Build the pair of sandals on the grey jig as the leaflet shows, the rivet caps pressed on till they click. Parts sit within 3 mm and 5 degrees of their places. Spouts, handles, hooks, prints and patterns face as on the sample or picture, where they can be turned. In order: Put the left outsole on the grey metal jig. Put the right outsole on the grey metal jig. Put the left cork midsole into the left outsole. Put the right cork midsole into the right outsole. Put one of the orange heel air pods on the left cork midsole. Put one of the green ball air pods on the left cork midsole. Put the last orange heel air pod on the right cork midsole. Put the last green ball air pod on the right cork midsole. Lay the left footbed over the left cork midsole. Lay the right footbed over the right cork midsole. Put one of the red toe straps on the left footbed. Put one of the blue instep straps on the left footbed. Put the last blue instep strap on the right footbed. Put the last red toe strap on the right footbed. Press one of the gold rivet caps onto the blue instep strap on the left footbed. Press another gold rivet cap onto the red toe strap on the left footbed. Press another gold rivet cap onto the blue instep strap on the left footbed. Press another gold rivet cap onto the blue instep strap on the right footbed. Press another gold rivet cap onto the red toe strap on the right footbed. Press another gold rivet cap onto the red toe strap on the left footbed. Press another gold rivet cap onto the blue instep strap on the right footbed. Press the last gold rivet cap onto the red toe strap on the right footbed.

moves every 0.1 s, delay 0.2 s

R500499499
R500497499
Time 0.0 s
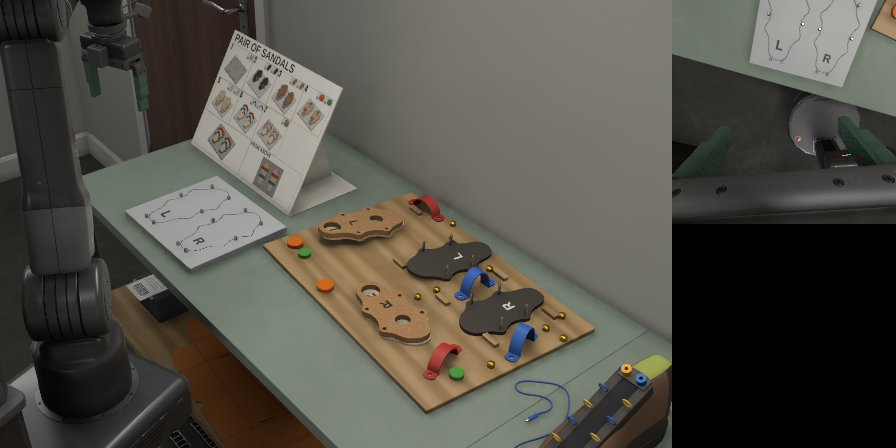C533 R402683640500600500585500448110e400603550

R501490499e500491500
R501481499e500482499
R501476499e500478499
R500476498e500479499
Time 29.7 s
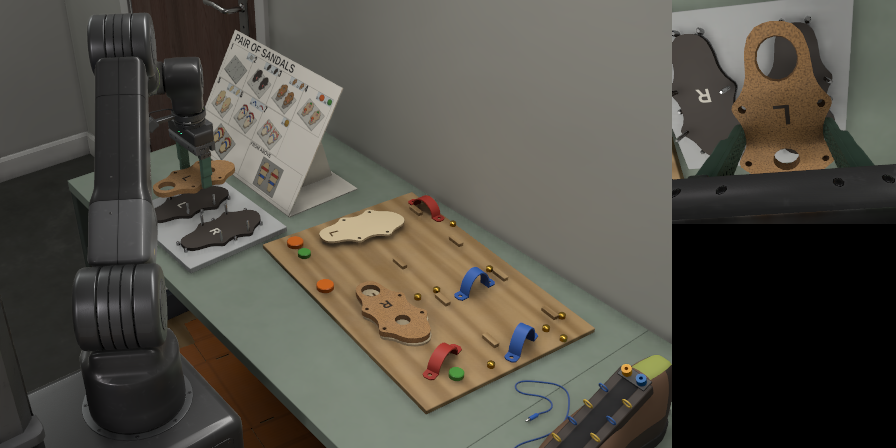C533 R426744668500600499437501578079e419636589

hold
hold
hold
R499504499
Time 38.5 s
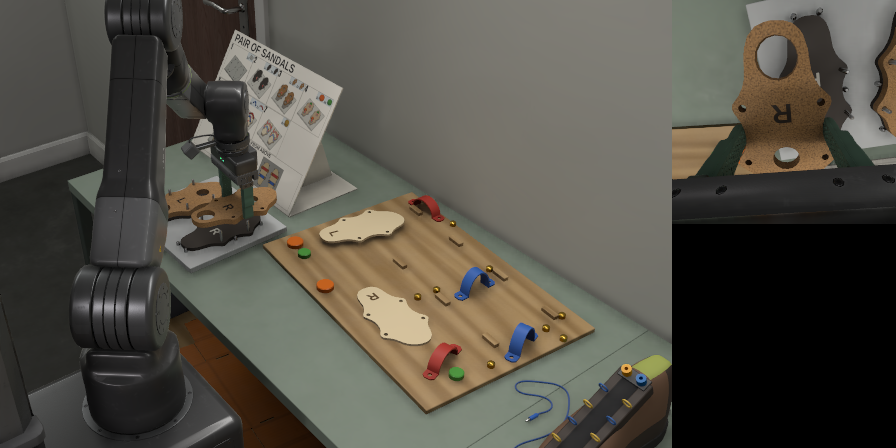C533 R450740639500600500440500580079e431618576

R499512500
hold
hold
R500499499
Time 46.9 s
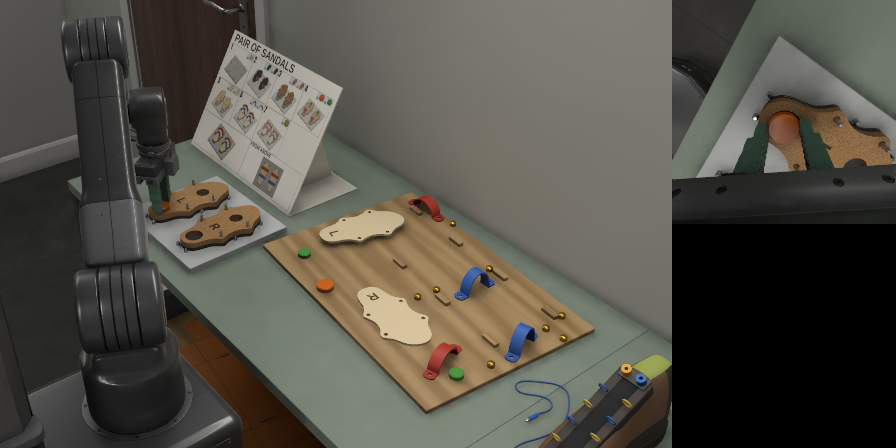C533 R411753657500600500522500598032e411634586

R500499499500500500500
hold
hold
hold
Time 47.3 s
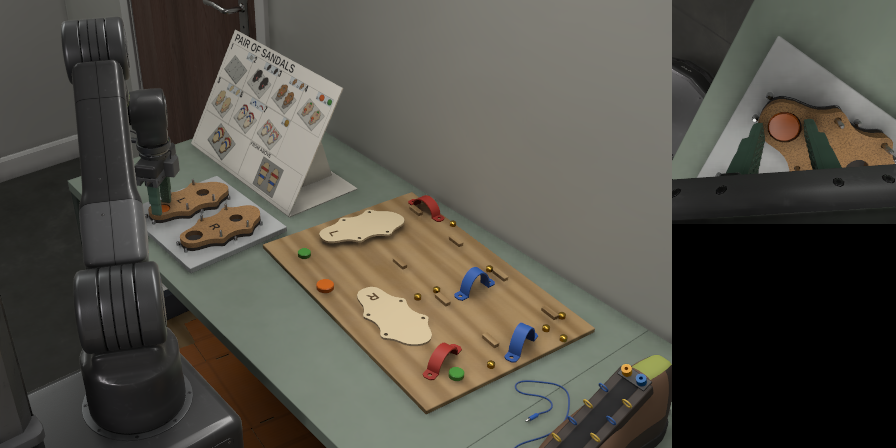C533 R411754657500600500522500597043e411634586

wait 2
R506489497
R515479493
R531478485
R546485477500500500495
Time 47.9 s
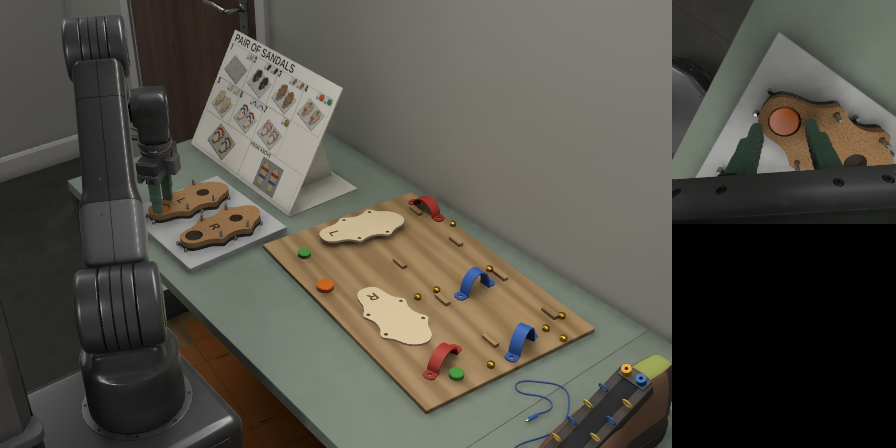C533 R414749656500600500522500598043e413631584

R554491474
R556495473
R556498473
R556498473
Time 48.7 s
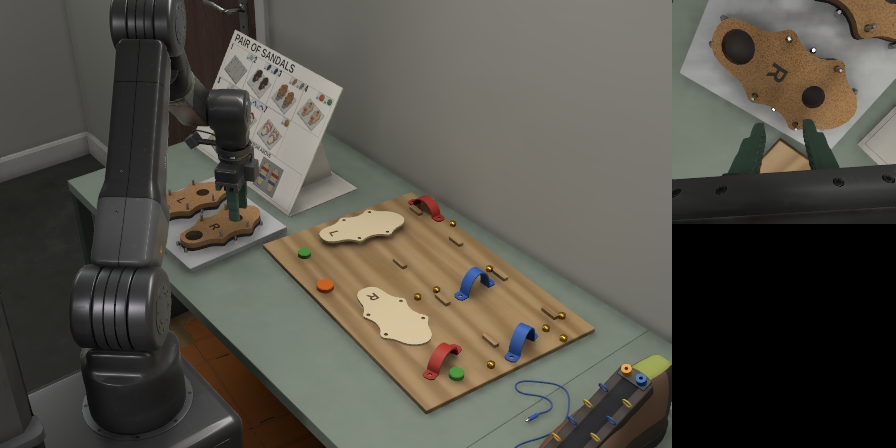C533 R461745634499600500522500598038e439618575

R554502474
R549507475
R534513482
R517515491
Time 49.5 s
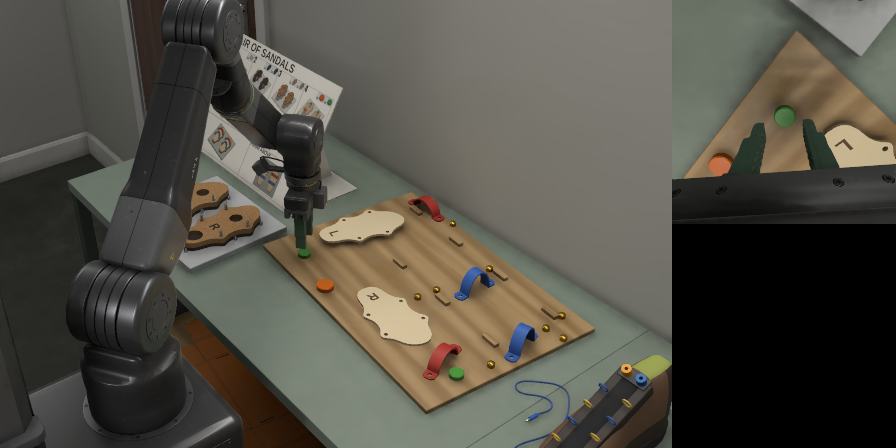C533 R489750621500600500522500598038e456620573

R500501499
R499509500
R499517500
R500517500
R500512499500500500462
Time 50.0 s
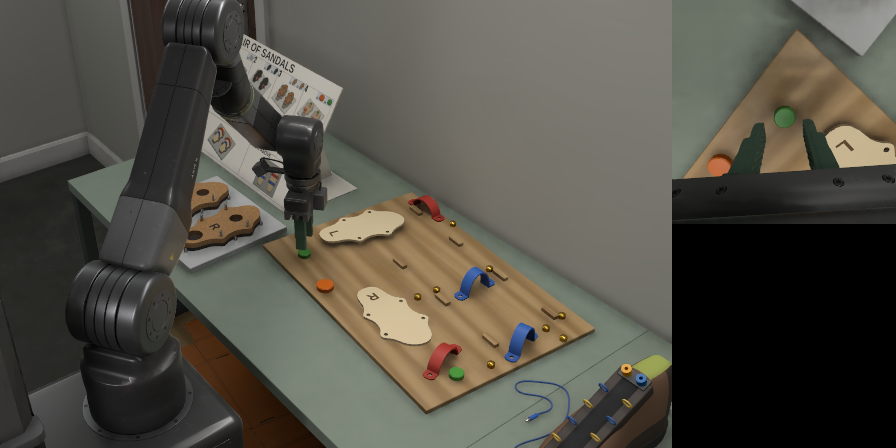C533 R489753622500600500522500598038e456622575

R500506498
hold
hold
hold
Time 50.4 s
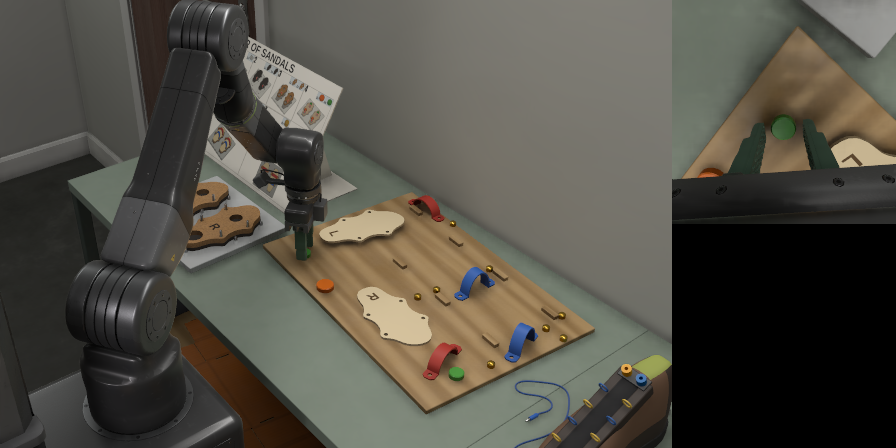C533 R489758622500600500522500598030e457625577

hold
hold
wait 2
R499489500
R496479503
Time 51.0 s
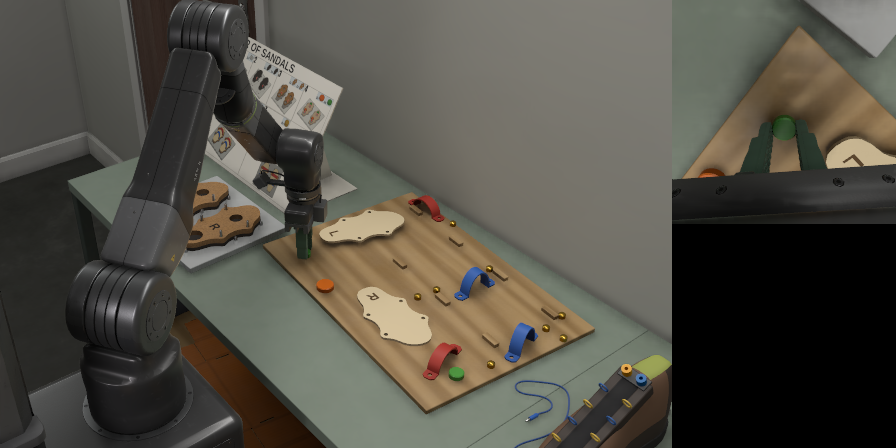C533 R489758621500600500522500598023e457625577

R484472513
R470472525
R460479534
R456487539
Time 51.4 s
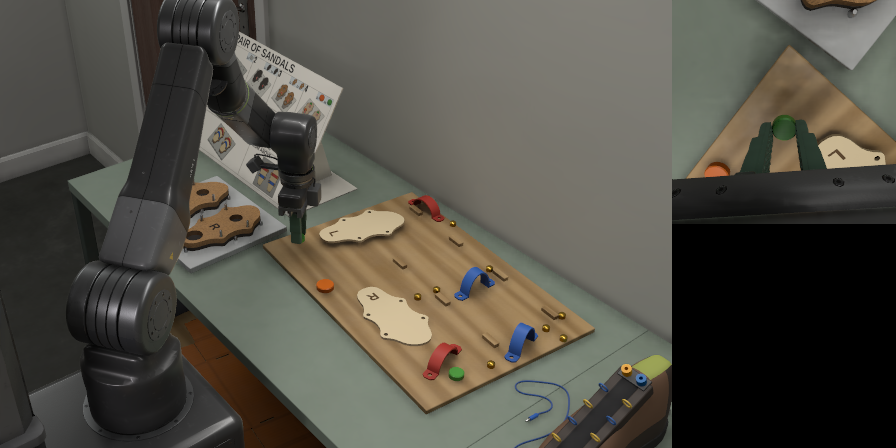C533 R480747630500600500522500598023e451620574

R455492541
R454494541
R454496540
R454496540
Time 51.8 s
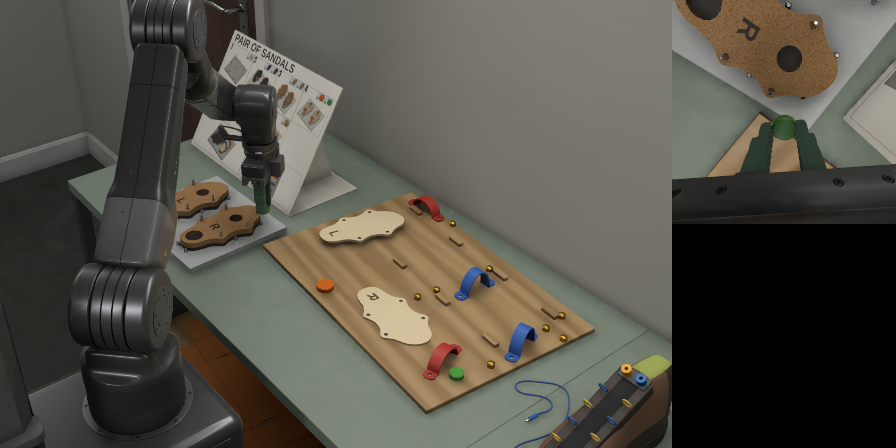C533 R460744648500600499522501598023e439624580

R454496540
R454498540
R458503537
R464510531
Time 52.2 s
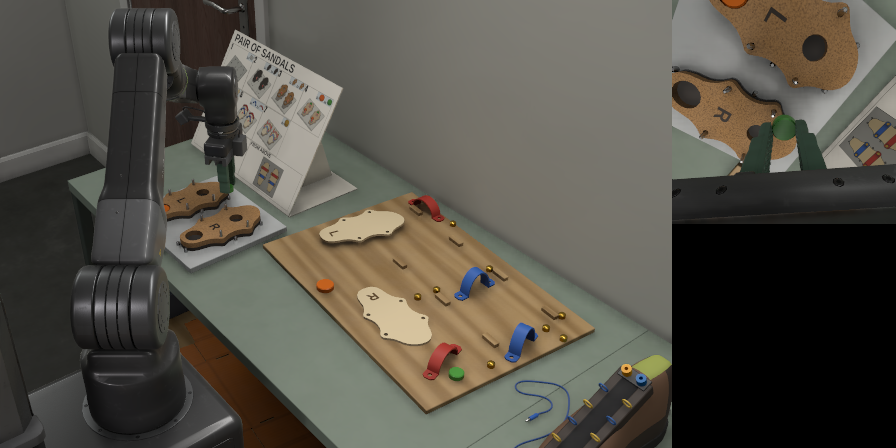C533 R442743664500600499522501598023e428633588

R478516519
R491518507
R499511500
hold
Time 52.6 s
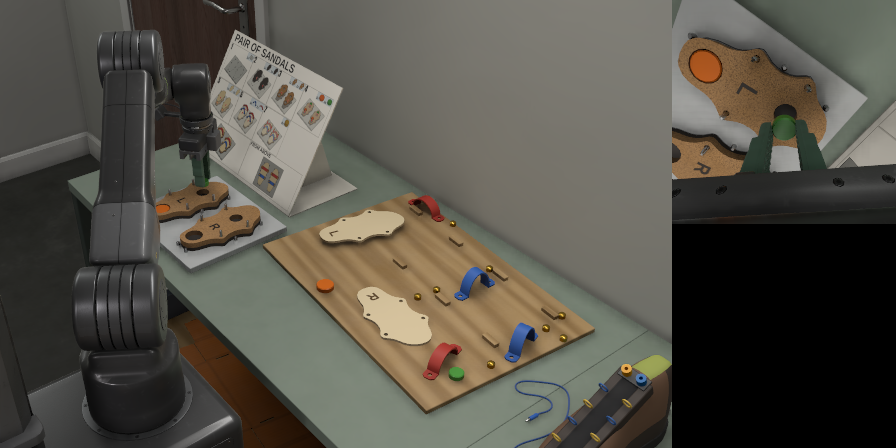C533 R432750673500600500522500598023e422643594

hold
hold
R499502499
R499505499
R499506499
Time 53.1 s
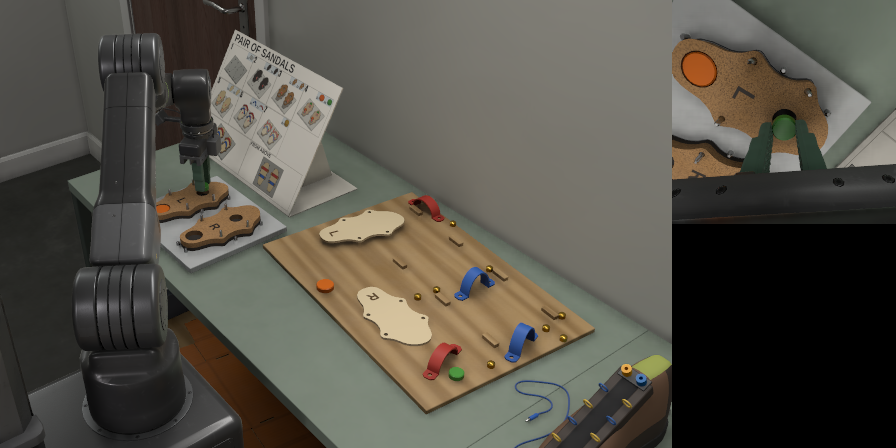C533 R432750673500600500522500598023e422644594

R500505499
R500503499
R500502499501500500512
hold
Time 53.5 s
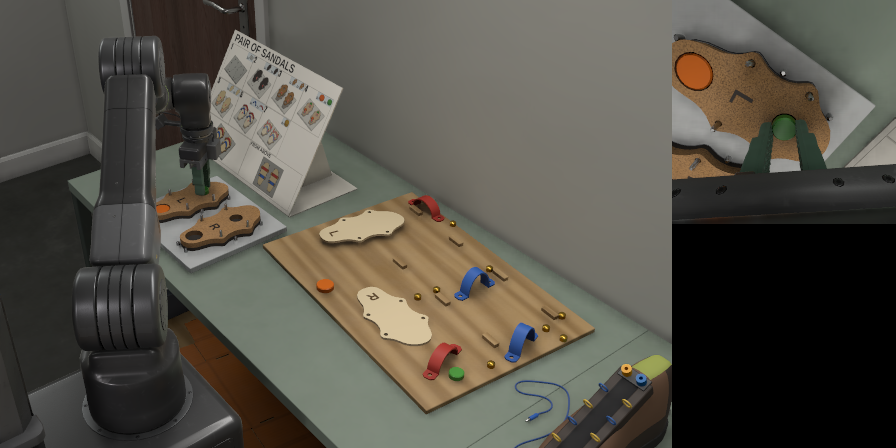C533 R431753673500600500522500598023e422646595

hold
hold
hold
hold
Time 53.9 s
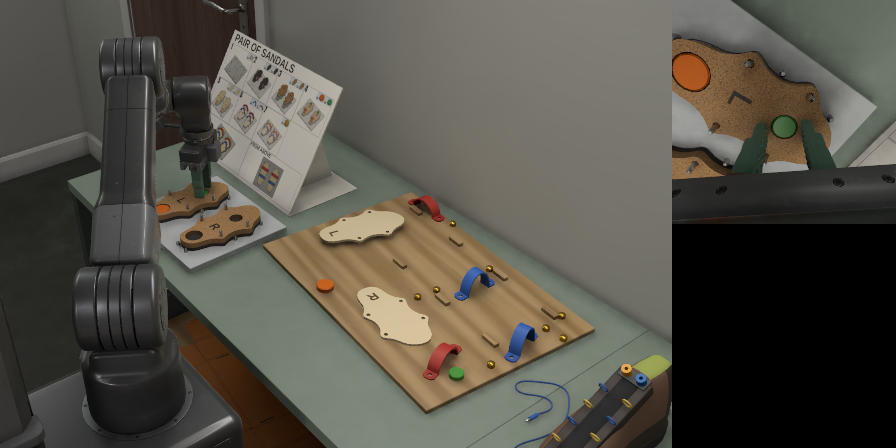C533 R431754673500600500522500598035e422646595

R504488493
R511478486
R524478471
R536485458499500500511
R541491451
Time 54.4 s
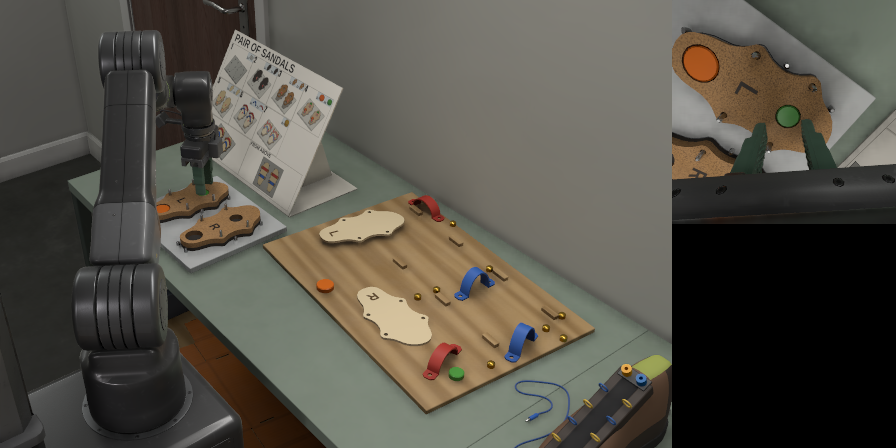C533 R435748669500600501522499598035e425637590

R542496450
R542498450
R542498450
R542498450
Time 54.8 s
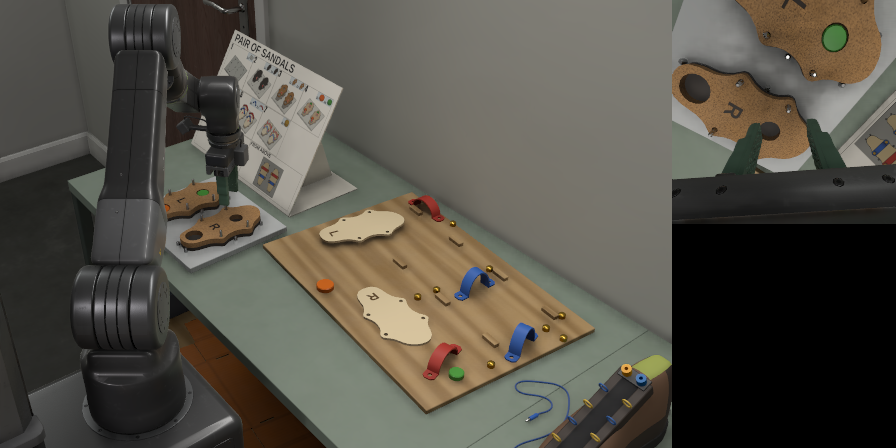C533 R455745646499600500522500598046e435624580

R542498450
R542498450
R542498451
R542498451
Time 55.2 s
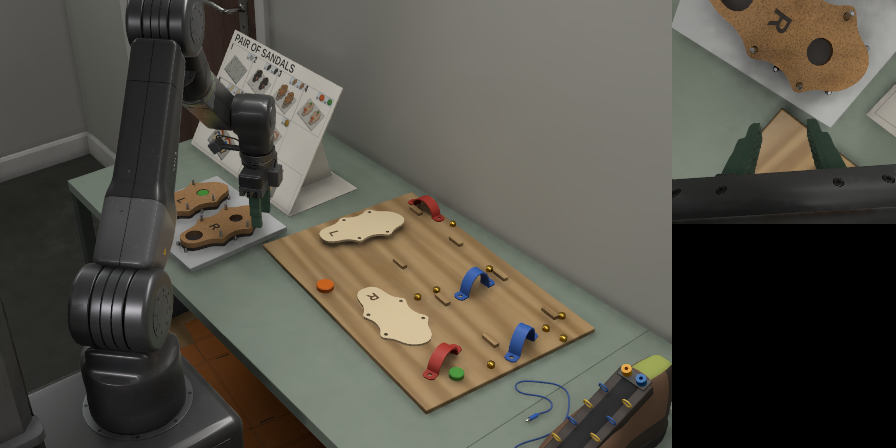C533 R471745627499600500522500598046e446615571

R542499450
R541502451
R537507455
R526512468
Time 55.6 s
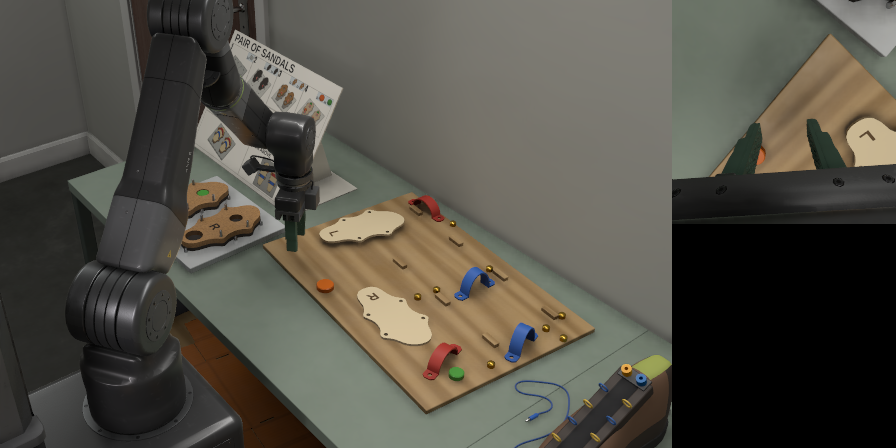C533 R490745606499600500522500598046e458611562

R513515483
R505511494
hold
hold
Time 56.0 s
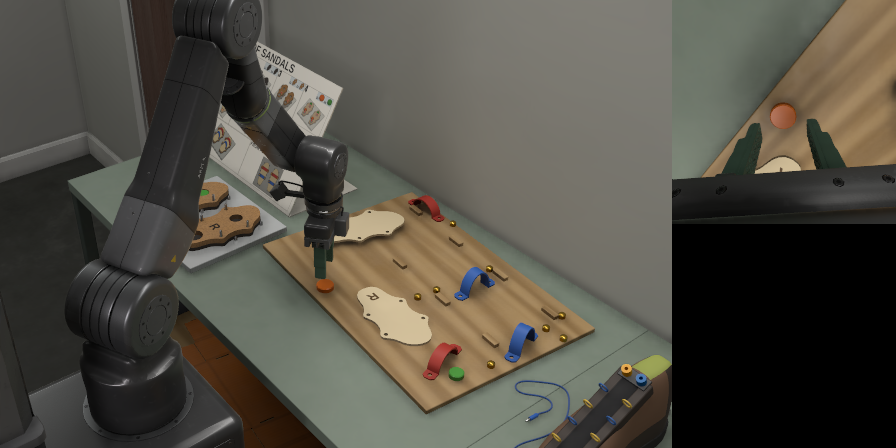C533 R500751595499600500522500598046e464613562

R499499499
hold
hold
R499508500
R499517500
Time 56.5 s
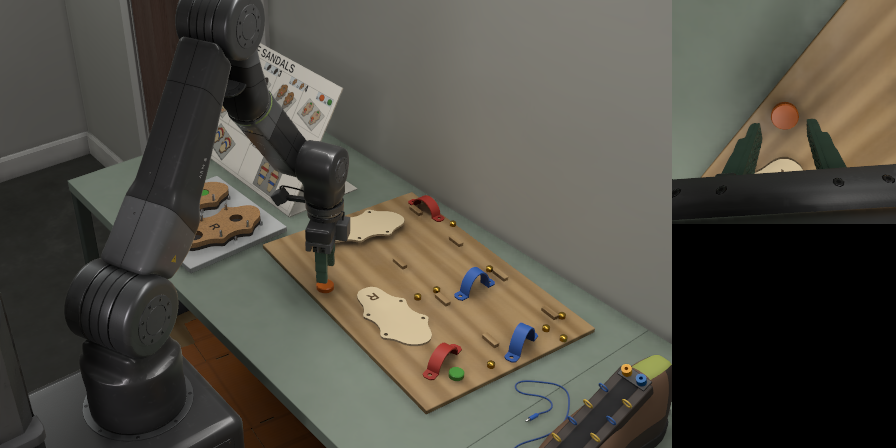C533 R500751594500600500522500598046e464613562

R499518499
R499512499501500500460
R499506499501500500460
R500502499500500500460
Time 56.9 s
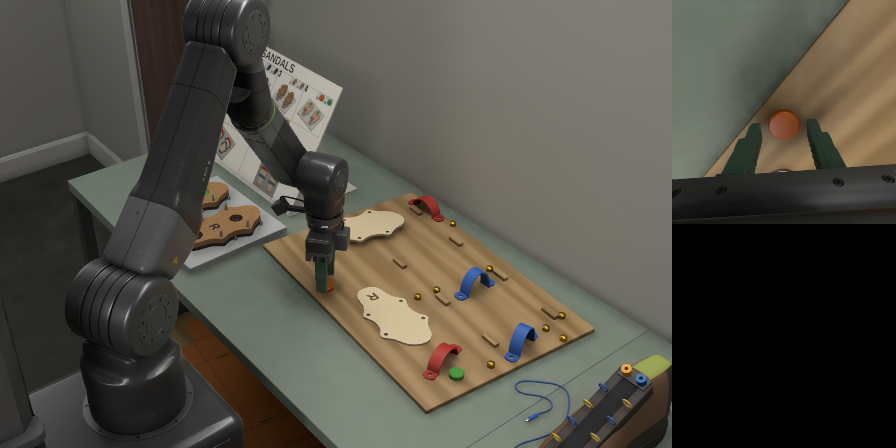C533 R500757595500600500522500598046e466617566

R500500499500500500460
R500500499500500499490
R500500499500500499490
R500500499500500500490
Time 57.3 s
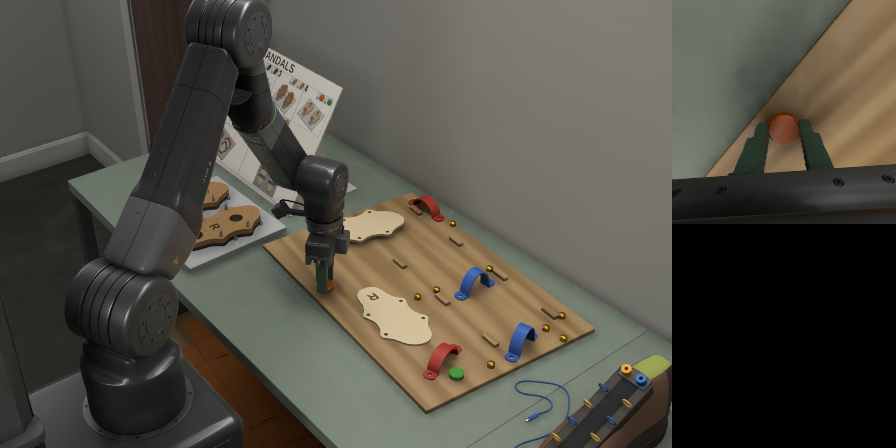C533 R500758595500600500522500598031e466618566

hold
hold
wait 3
R499490499
R495479501
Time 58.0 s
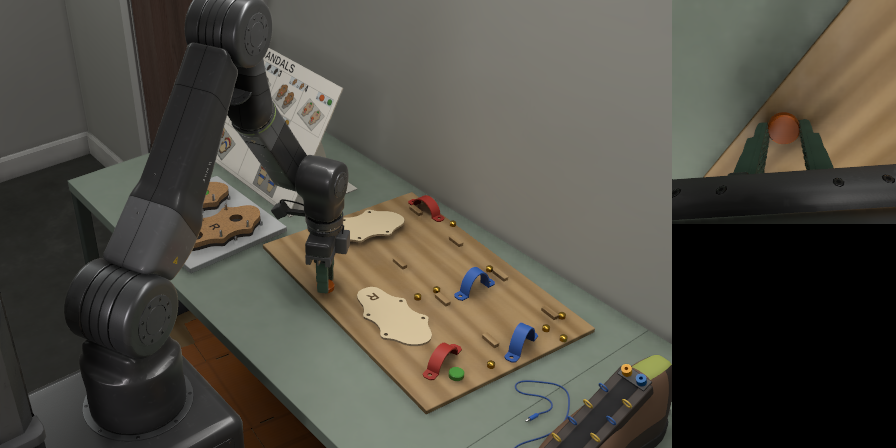C533 R500758595500600500522500598031e466618566

R480472509
R465472518
R454479525
R448487528
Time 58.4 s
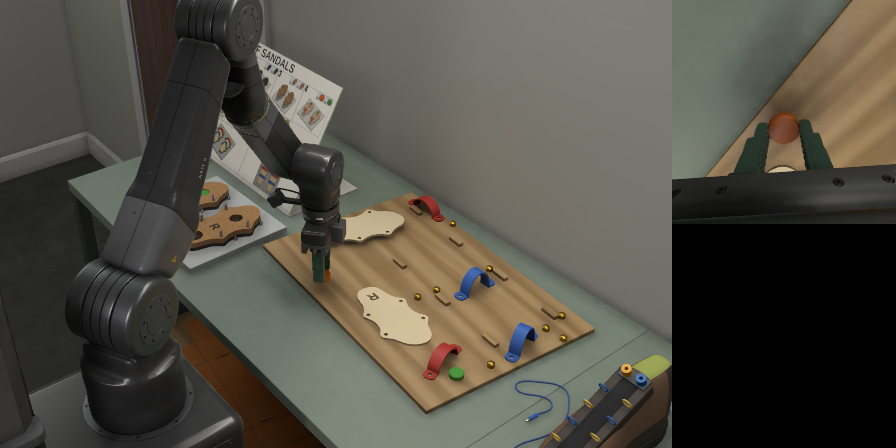C533 R494749598500600500522500598031e458611562

R446492529
R446495529
R445496529
R445496529
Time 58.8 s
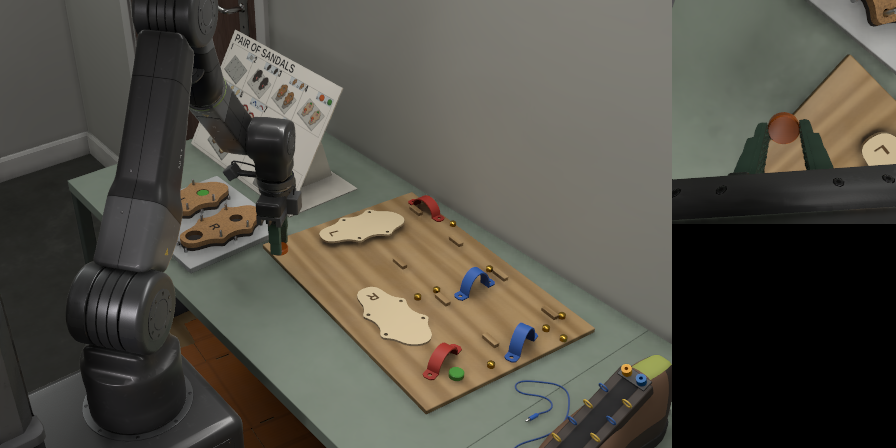C533 R472744610501600500522500598031e443609565

R446496528
R447498528
R451503526
R457510522
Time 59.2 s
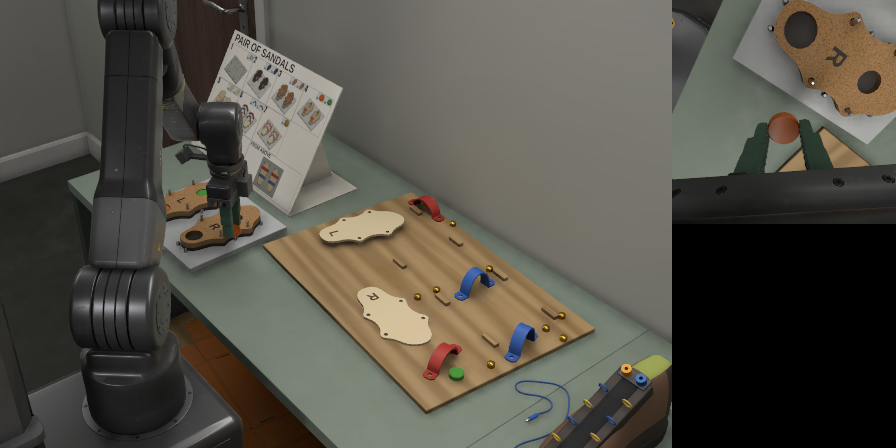C533 R448743623501600500522500598031e429612569

R474516514
R490518505
R499512500
hold
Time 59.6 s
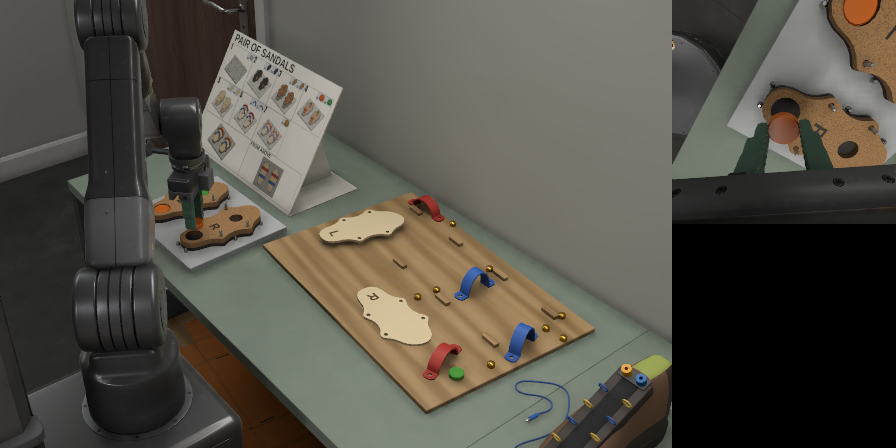C533 R432749631500600500522500598031e422618575

hold
hold
R500502499
R499505500
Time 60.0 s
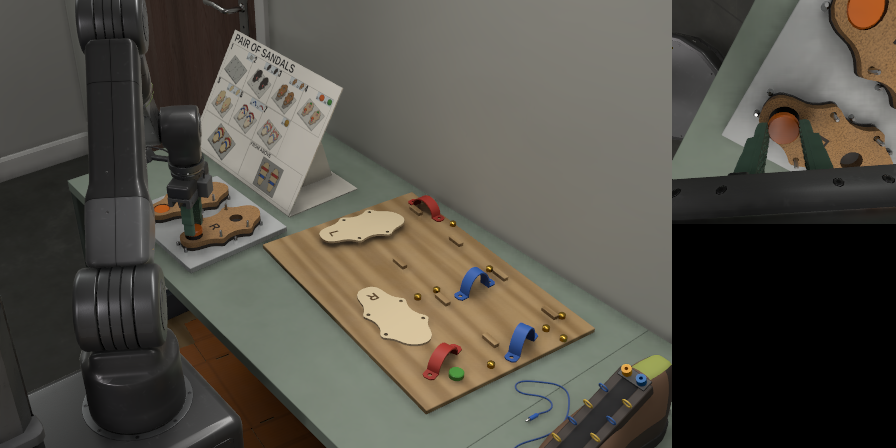C533 R432750631500600500522500598031e422618575

R499506500
R500505499
R500504499
R500503499500500501512
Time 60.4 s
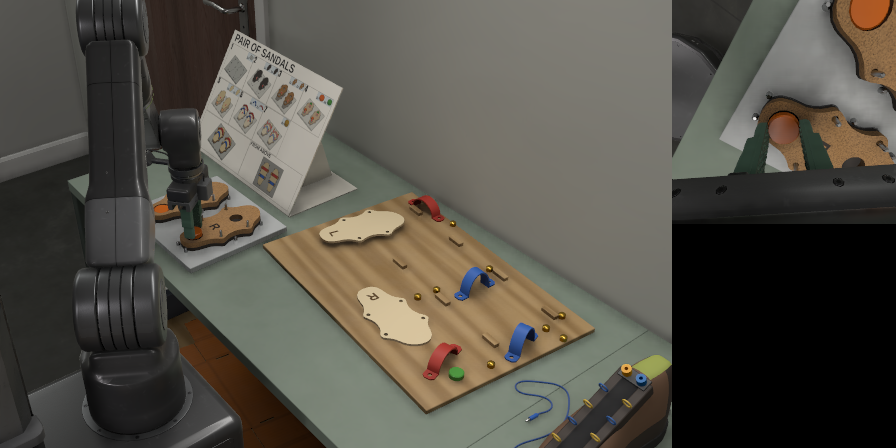C533 R432753632500600500522500598031e422620577

hold
R501500499
hold
hold
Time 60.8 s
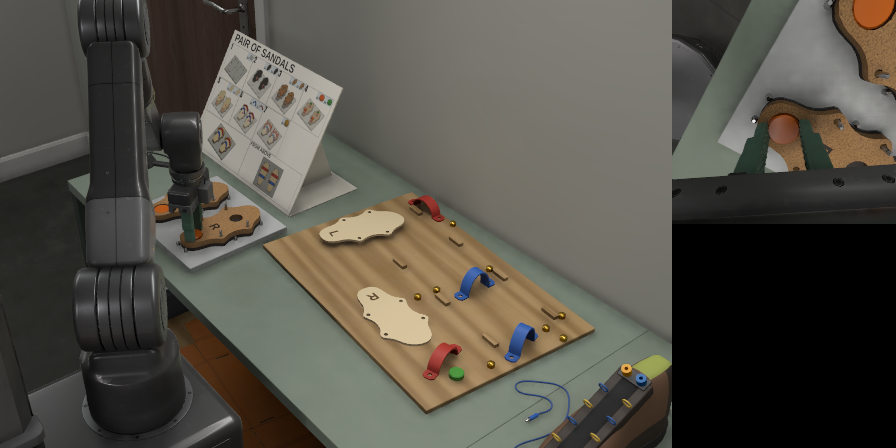C533 R432754632499600500522500598043e422620577

hold
R505488495
R513478488
R528479476
R541486466500500500495
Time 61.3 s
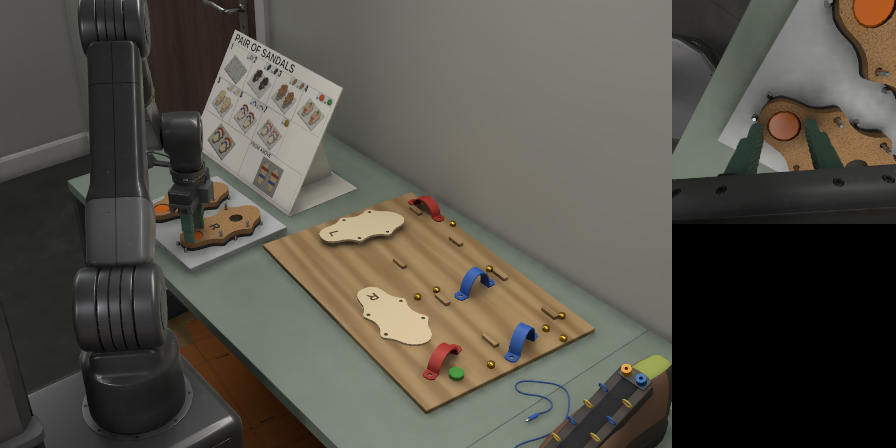C533 R434751631499600500522500598043e424617574

R548492461
R550496460
R550498460
R549499460500500499500
